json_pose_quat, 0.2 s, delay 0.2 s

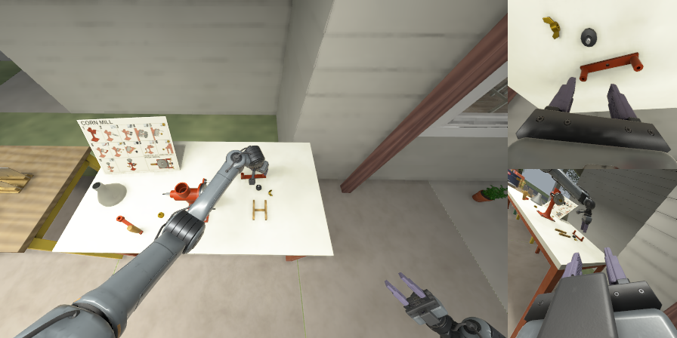R 312 -462 139, 53 83 16, 53 -47 70, 44. L 673 88 98, 30 -6 -95, 19 98 0, 60. Base. Camera 227 15 831, 52 12 -85, 22 -98 0
{"right": {"position": [0.312, -0.462, 0.139], "rotation": [0.083, -0.404, -0.506, -0.757], "gripper": 0.044}, "left": {"position": [0.673, 0.088, 0.098], "rotation": [0.157, 0.095, 0.983, -0.016], "gripper": 0.060}, "base": [0.000, 0.000, 0.000]}

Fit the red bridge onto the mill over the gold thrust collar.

{"right": {"rotation": [0.083, -0.403, -0.506, -0.758]}, "left": {"position": [0.675, 0.067, 0.082], "rotation": [0.182, 0.112, 0.977, -0.023]}}
